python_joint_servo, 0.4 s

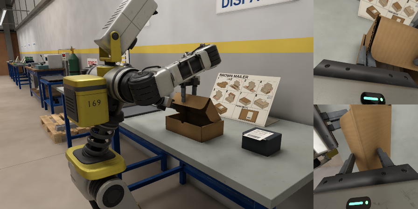R joints 108 4 -103 69 -67 87 -30, 477 19 180, -4 0 -100, 100 4 -4, 65. L joints 92 34 -114 132 -163 93 114, 463 112 121, 88 6 -48, 9 -100 4, 2. Torso joints 409. Base. Camera -353 -831 431, 58 78 -23, 80 -60 -2
right.servo_j([1.884, 0.078, -1.796, 1.210, -1.171, 1.525, -0.528])
right.gripper.move(0.065)
left.servo_j([1.601, 0.589, -1.982, 2.297, -2.849, 1.622, 1.997])
left.gripper.move(0.002)
torso.move(0.409)
base.move(0.000, 0.000, 0.000)

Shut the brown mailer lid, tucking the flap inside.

right.servo_j([1.880, 0.082, -1.802, 1.222, -1.178, 1.513, -0.523])
right.gripper.move(0.063)
left.servo_j([1.600, 0.585, -1.983, 2.297, -2.860, 1.631, 2.000])
left.gripper.move(0.015)
